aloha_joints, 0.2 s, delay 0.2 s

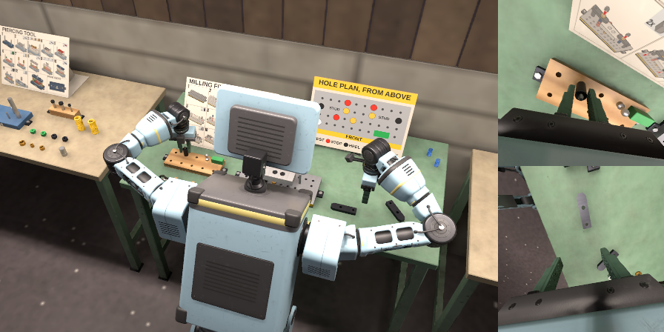R joints 135 74 -78 126 109 -108 -33, 377 -340 168, 0 -1 -100, 100 -2 0, 72. L joints 123 71 -87 100 -89 94 -138, 493 440 57, 0 1 -100, 24 -97 0, 24. Torso joints 345. Base. Camera -763 -315 1468, 64 24 -73, 31 -95 -4
[2.140, 1.247, -1.515, 1.739, -1.556, 1.647, -2.409, 0.22, 2.363, 1.285, -1.359, 2.201, 1.898, -1.888, -0.573, 0.65, 0.345, 0.000, 0.000, 0.000]

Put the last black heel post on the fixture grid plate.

[2.149, 1.247, -1.508, 1.741, -1.551, 1.660, -2.407, 0.00, 2.363, 1.285, -1.359, 2.202, 1.897, -1.888, -0.573, 0.65, 0.345, 0.000, 0.000, 0.000]
